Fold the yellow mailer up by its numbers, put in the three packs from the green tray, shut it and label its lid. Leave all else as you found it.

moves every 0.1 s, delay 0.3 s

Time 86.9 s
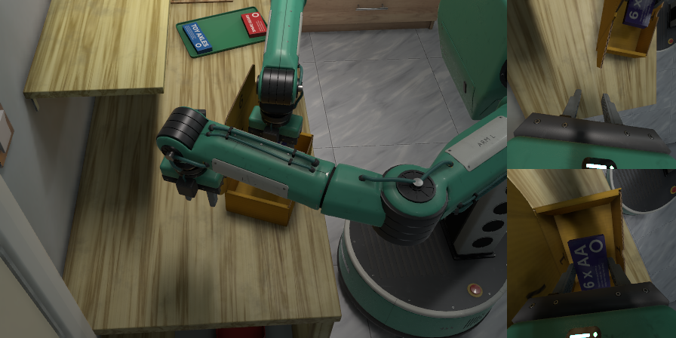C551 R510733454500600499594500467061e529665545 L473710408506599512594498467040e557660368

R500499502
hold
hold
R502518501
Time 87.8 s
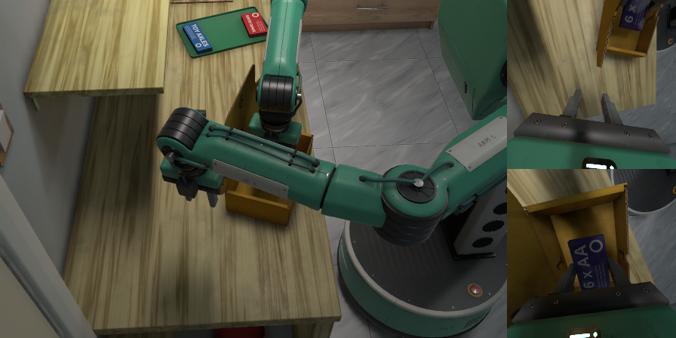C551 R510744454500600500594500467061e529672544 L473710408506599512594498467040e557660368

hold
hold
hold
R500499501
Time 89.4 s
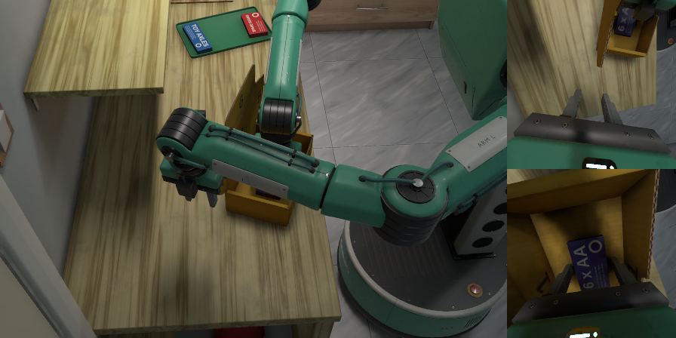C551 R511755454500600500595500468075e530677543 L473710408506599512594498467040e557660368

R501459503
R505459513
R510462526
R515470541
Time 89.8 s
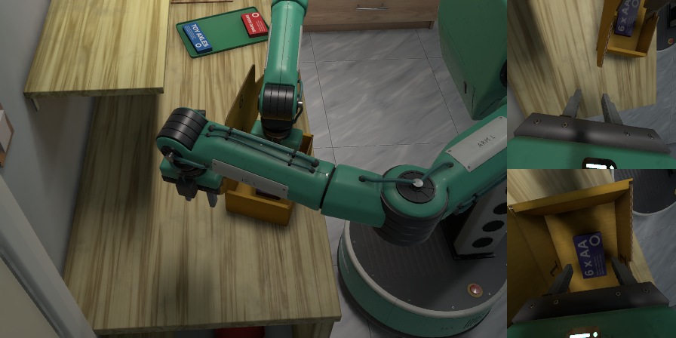C551 R511739454500600500595500468075e529668545 L473710408506599512594498467040e557660368

R519480551500500500500
R523489560
R524494565
R524497569
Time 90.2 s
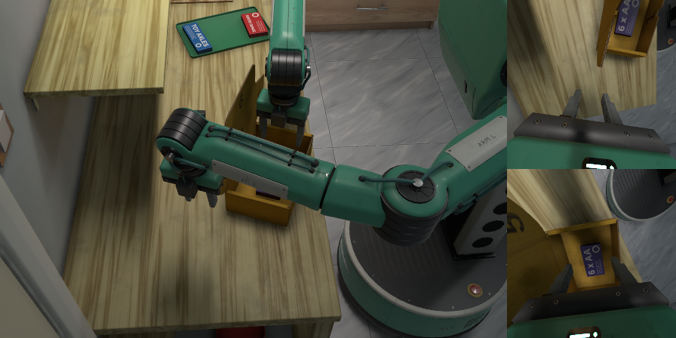C551 R517727469500600500595500468075e529660561 L473710408506599512594498467040e557660368

R520498570500498499500e521496567
R511500571500496499500e526497565
R501501571501494500504
R492502571501492500500
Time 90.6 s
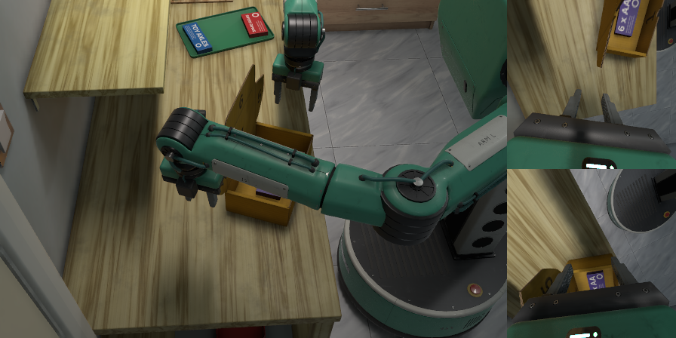C551 R526725497500600499595500469075e535658589 L473710408506599512594498467040e557660368

R486504570501490499503
R483504570500490499500
R482503569500490500500e540501544
R482503568501489500500e538500537
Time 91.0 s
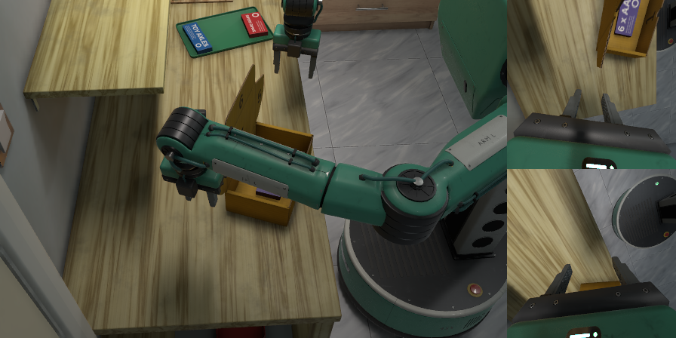C551 R524726526500600499598500480082e550658615 L473710408506599512594498467040e557660368

R482502568501489500504e536501531
R482502568501490500500
R483502568501490500503
R483504568501489500500
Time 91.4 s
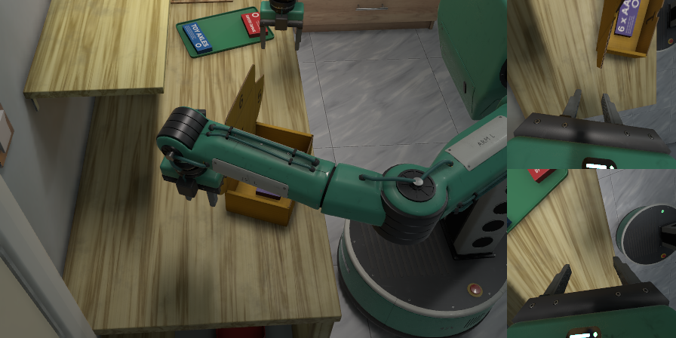C551 R516728555500600499600500496086e568659632 L473710408506599512594498467040e557661369

R482504567500489500500
R483508565500490500500
R484514561501490501503e513502507 Le498501504
R486524554501491501500
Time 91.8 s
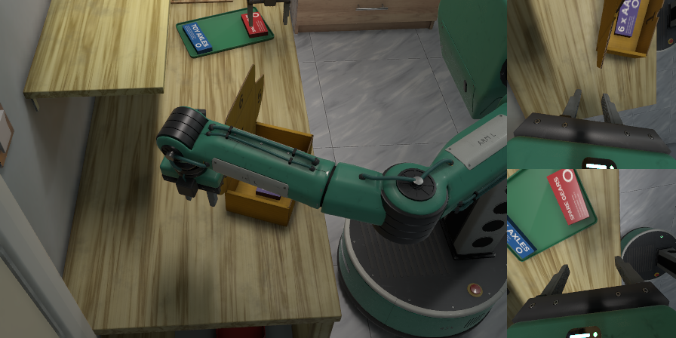C551 R508730584501600499599500511089e581661641 L473710408506599512594498467040e557660369

R489528544501493500500
R494521526501496500500
R498509510
R500501501 L502499499
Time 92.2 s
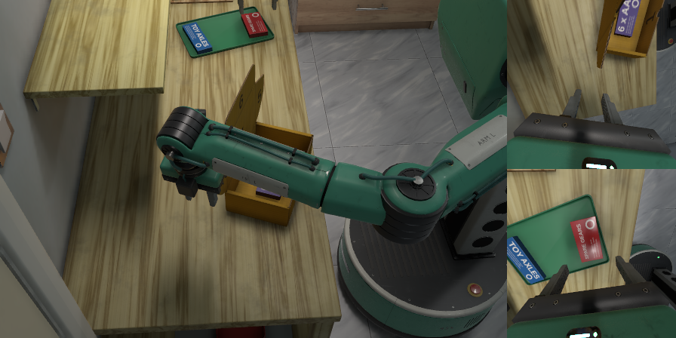C551 R503737606500600499598500522092e586662643 L473710408506599512594498467040e557660369

hold
hold
hold
hold
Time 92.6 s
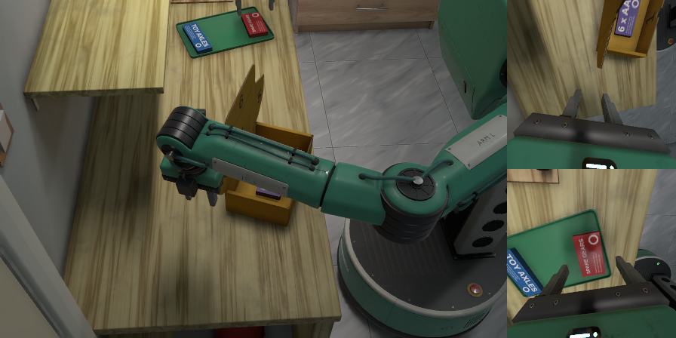C551 R502741611500600500597500524092e586663644 L473710409506599512594498467040e557660369

hold
R501499498
R501498497
hold
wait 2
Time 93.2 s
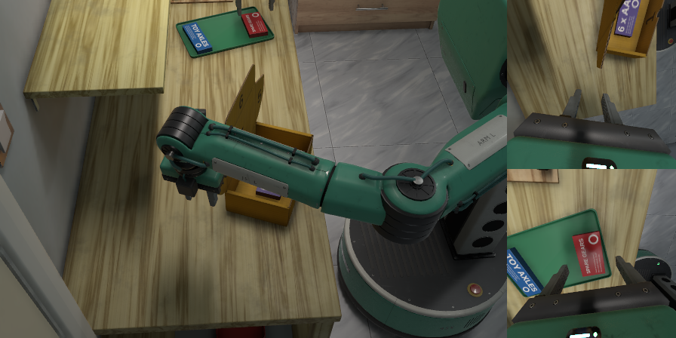C551 R502742610500600500597500524092e586663643 L473710409506599512594498467040e557660369

R501512501500500500483
R501523502500500501500
R502526501
R502520500500500500492
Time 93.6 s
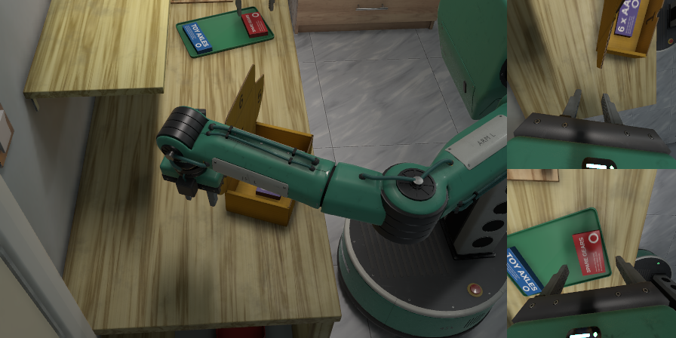C551 R501743610500600500597500524079e586664643 L473710409506599512594498467040e557660369

R501512499
R501506499
R501505499
hold
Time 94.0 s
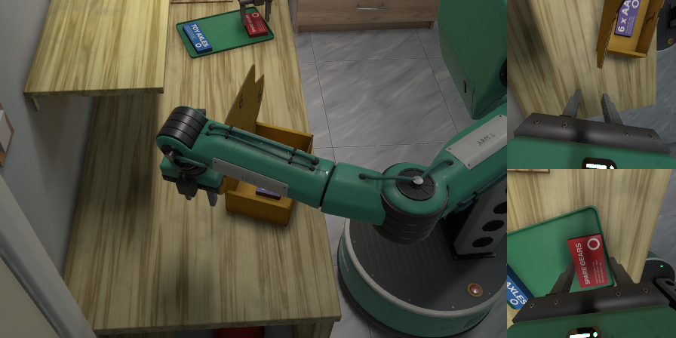C551 R502752611500600500597500524066e585666643 L473710409506599512594498467040e557660369

R502504500500500499500
hold
hold
R501501500
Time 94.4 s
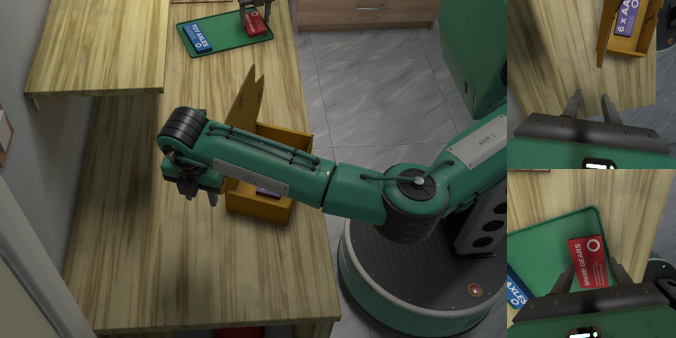C551 R501752610498600500597502524067e584666643 L473710408506599512594498467040e557660369

R499499499
R498502499
R500505499
R502505500
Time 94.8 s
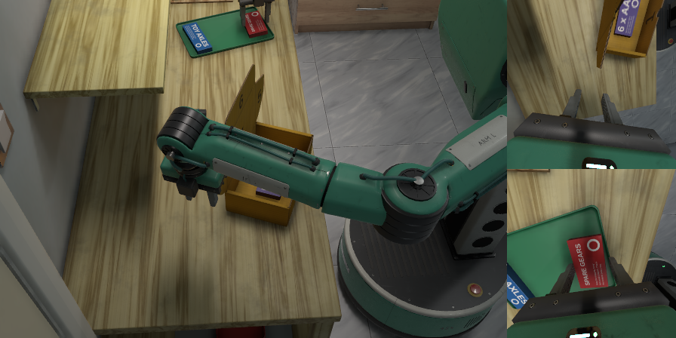C551 R501752610499600499597501524067e584666642 L473710408506599512594498467040e557660369

hold
hold
hold
hold
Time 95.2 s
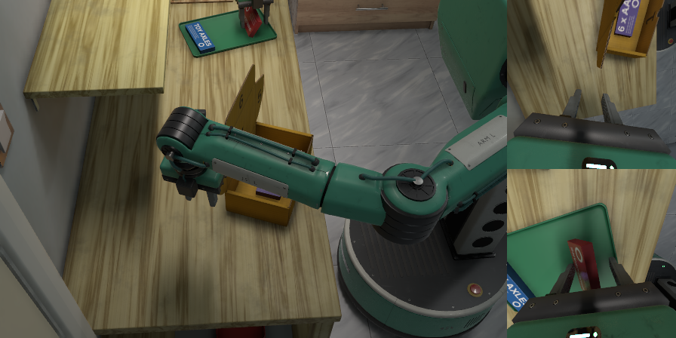C551 R501754610499600500597501524067e583667642 L473710409506599512594498467040e557660369

hold
hold
R501498499500500500497
R501498499500500500496
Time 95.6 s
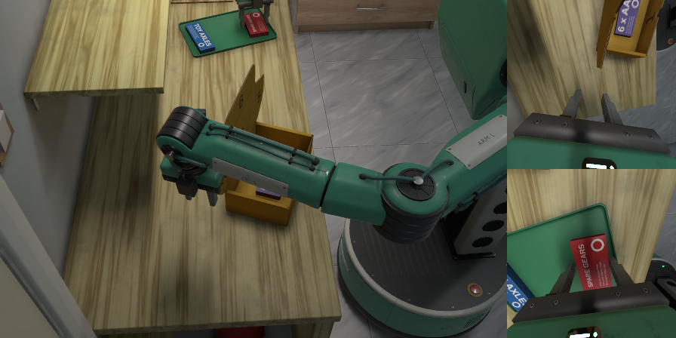C551 R501754610500600500597500524067e583667642 L473710409506599512594498467040e557660369

hold
R501499499500500500497
hold
hold
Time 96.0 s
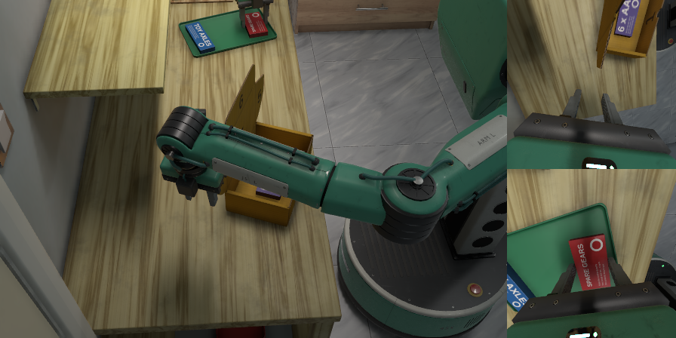C551 R501753610500600500597500524063e583667642 L473710409506599512594498467040e557660369

R501499500
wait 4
R501500500
hold
hold
R502481496500501500500
R504462490500502500500e504488503
R506451478500503501500e503485502
R510454467500505500500
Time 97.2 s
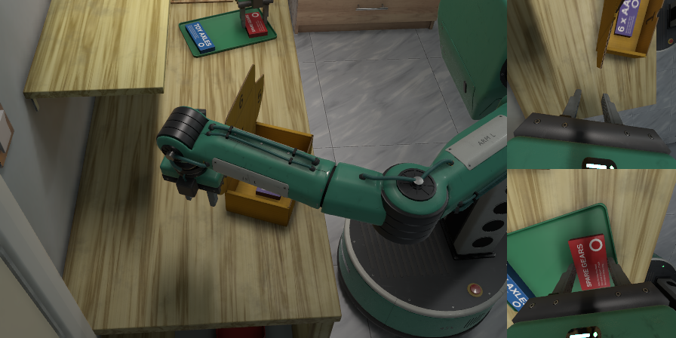C551 R501753610500600500597500524060e584666642 L473710408506599512594498467040e557660369

R512463456500507500500
R514474448500508500500
R517484440500509500500
R519491435500509500500e474495485
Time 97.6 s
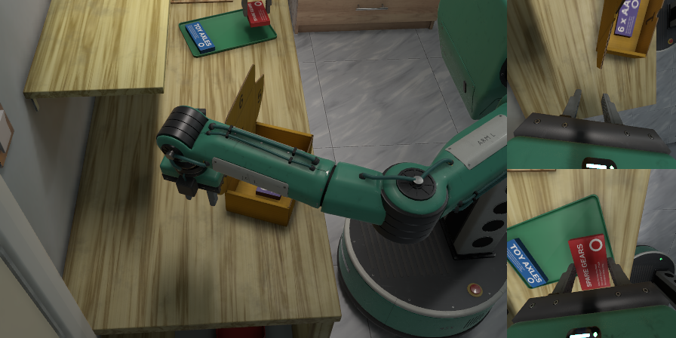C551 R503736602499600499598501519060e585662643 L473710409506599512594498467040e557660369

R520495433500510500500e469494481
R519495433499510500500
R519495432499510500500
R520496433499510500500
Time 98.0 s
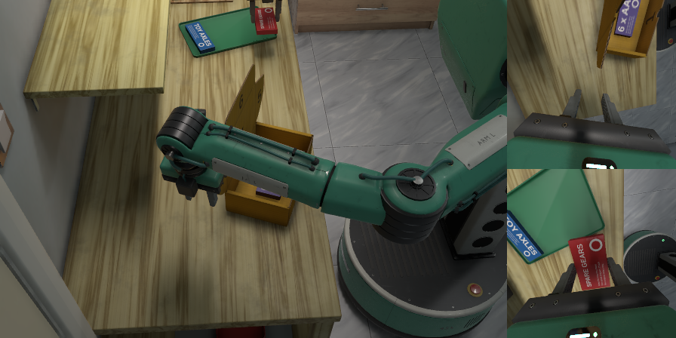C551 R510729575499600500600501505060e575659638 L473710409506599512594498467040e557660369

R520496433499510500500e460497464
R519496433499510500500e459496459
R519495433500511500500e459497455
R519495433500511500500e460499449
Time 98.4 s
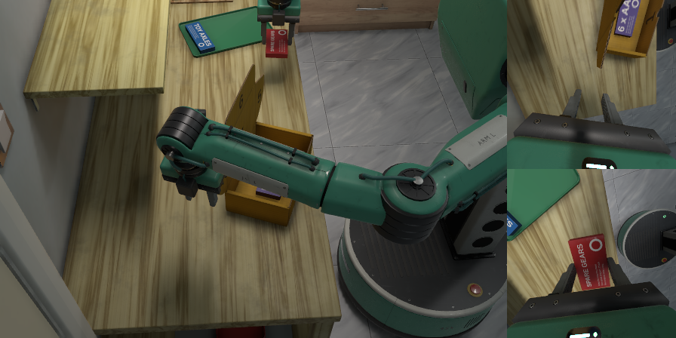C551 R518728546499600500600501491060e560658626 L473710408506599512594498467040e557660369

R516497432499509500500e462500443
R511498432499508500500e466501441
R501498432499506500500e469502437
R492499433500504500500e474503435
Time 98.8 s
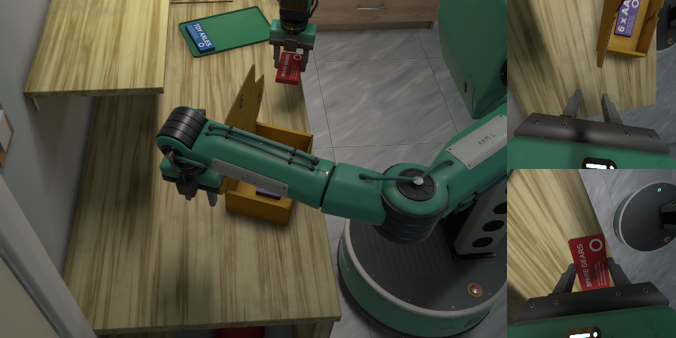C551 R525726518499600500597501476060e543657605 L473710408506599512594498467040e557660368

R483499434
R479502436
R476502436
R477506439
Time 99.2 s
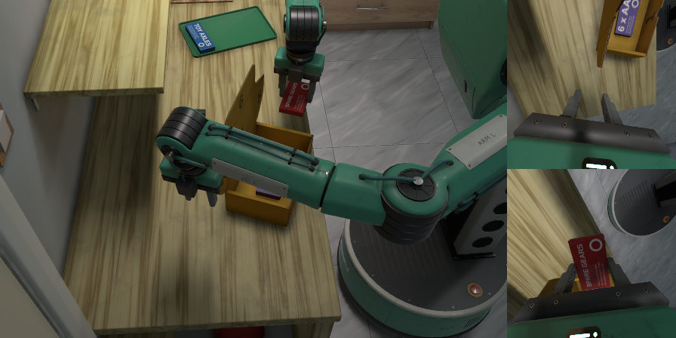C551 R525725493500600500595500469060e534657584 L473710408506599512594498467040e557660368

R480514448
R484519459
R490514478
hold
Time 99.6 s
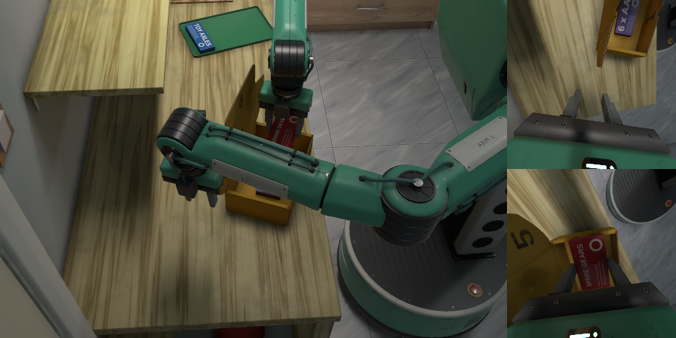C551 R515727465500600501595500468060e529660557 L473710408506599512594498467040e557660368

hold
R500499503499500501500
hold
R500501501
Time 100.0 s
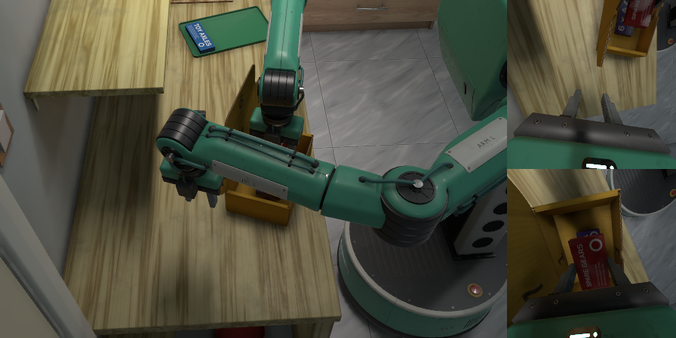C551 R511733454500600500595500468060e529664544 L473710408506599512594498467040e557660368

R501513501
R502527502
R503536502500500499500
R503534501
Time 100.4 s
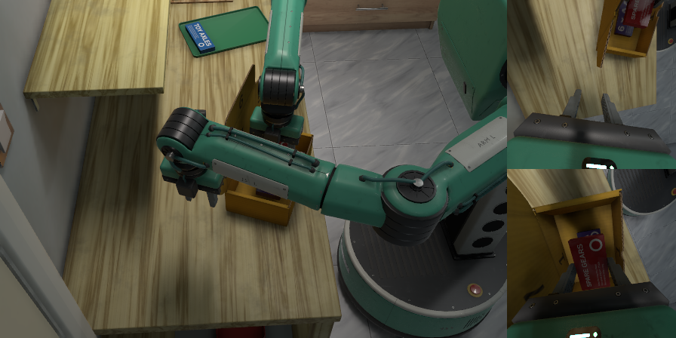C551 R510734454499600500595501468060e529666544 L473710408506599512594498467040e557660368

R502523501
R502511501500500500514
hold
hold
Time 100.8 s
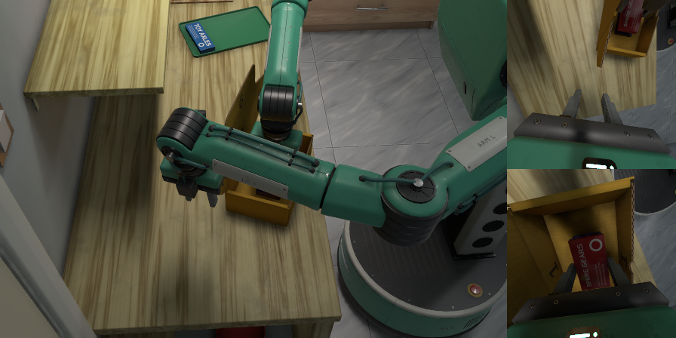C551 R511748454500600500595500468060e530673543 L473710408506599512594498467040e557660368

R500499501
R500499501
hold
hold
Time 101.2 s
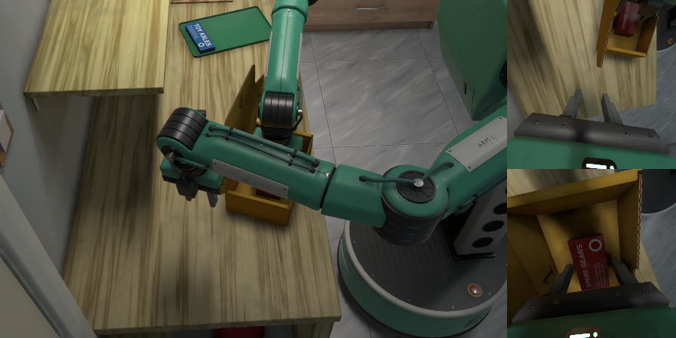C551 R511750454500600500595500468074e530674543 L473710408506599512594498467040e557660368

hold
hold
R501499502
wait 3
R501476501
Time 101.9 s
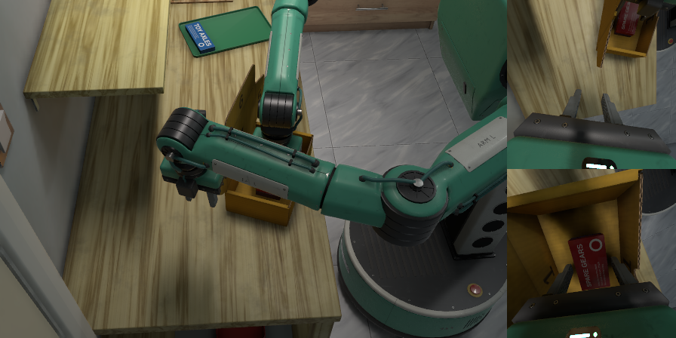C551 R511750454500600500595500468074e530674543 L473710408506599512594498467040e557660368

R501455503
R505449513
R510458526
R514470539
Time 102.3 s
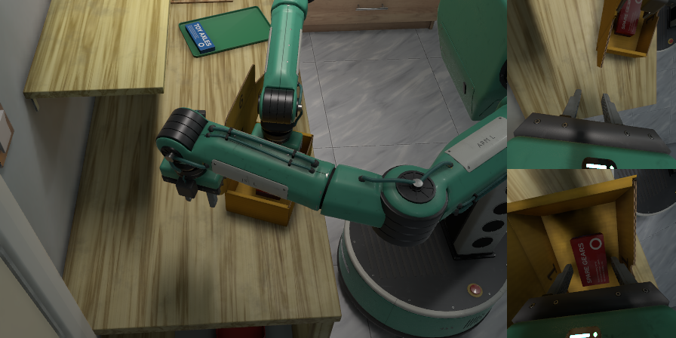C551 R511740455500600500595500468074e529669545 L473710408506599512594498467040e557660368

R518480548500500500500
R521489557e505488556
R523494562
R523497565
